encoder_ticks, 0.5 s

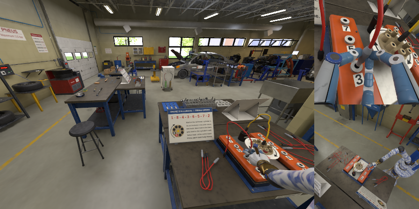R joints 54 41 21 107 -40 -33 105, 646 -312 152, 91 -15 -38, -19 -98 -9, 9, tips 0 -17 147, 8 9 144, -3 8 143. Torso joints 558. Base. Camera 29 174 752, 86 22 -46, 25 -97 0
2665,2517,2288,3267,1596,1676,3246,9,0,-17,147,8,9,144,-3,8,143,558,0,0,2048

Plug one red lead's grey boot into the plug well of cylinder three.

2656,2527,2276,3266,1595,1667,3251,0,0,4,136,-4,-6,134,5,-7,135,558,0,0,2048
